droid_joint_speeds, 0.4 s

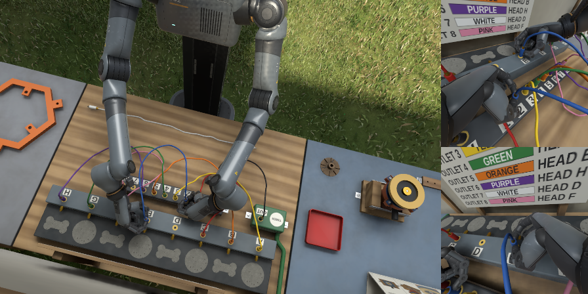R joints 45 11 -27 50 56 -42 34, 726 -13 67, -8 72 -68, 99 -4 -16, 1, tips 15 33 107, 25 57 110, 6 45 63, -14 43 56. L joints 33 17 -14 65 63 -70 4, 622 94 48, -40 -55 -74, -90 38 21, 1, tips 15 -33 107, 25 -56 110, 6 -45 63, -14 -43 56. Torso joints 766. Base. Camera 877 175 1236, -38 0 -92, -22 97 9

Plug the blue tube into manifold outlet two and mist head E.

[-0.02, 0.00, -0.10, 0.06, -0.26, 0.02, 0.17, 1.00, 0.000, 0.000, 0.000, 0.000, 0.000, 0.000, 0.000, 0.000, 0.000, 0.000, 0.000, 0.000, -0.08, 0.01, -0.09, 0.17, -0.20, 0.10, 0.07, 1.00, 0.000, 0.000, 0.000, 0.000, 0.000, 0.000, 0.000, 0.000, 0.000, 0.000, 0.000, 0.000, -0.001, 0.000, 0.000, 0.000]
